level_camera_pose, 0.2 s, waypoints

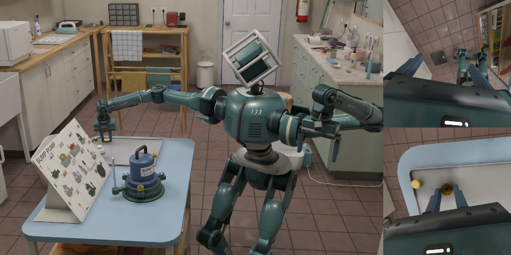R -462 901 1976, -1 98 20, 100 0 8, 31. L 423 605 1215, 0 100 0, -80 0 59, 110. Base. Camera 924, 0 39 92, 100 0 0
R385725744499598520600500508031 L606651554500600500420500559110 B500500500

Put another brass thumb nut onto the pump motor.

R385725744499598520600500508018 B501500500
